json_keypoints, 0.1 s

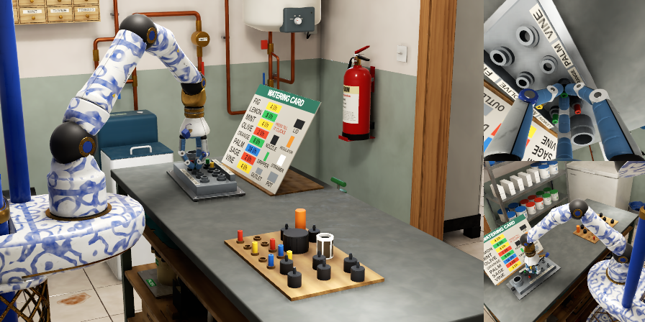R 474 290 71, 0 1 -100, -40 92 1, 7, tips 0 -11 147, 9 5 146, -12 7 146. Base. Camera -233 -1672 620, 39 89 -25, 91 -41 -2
{"arm": {"points": [474.3, 289.8, 191.1, 479.3, 278.0, 71.0, 468.5, 303.0, 71.2], "thumb": [0.0, -10.8, 146.6], "index": [9.0, 4.8, 145.9], "middle": [-12.2, 6.6, 146.5]}, "base": [0.0, 0.0, 0.000]}

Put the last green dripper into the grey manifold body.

{"arm": {"points": [474.2, 289.8, 191.1, 479.5, 277.3, 71.1, 468.1, 303.6, 71.2], "thumb": [0.0, -11.4, 146.3], "index": [10.0, 5.8, 145.9], "middle": [-13.2, 7.6, 146.5]}, "base": [0.1, 0.0, 0.000]}
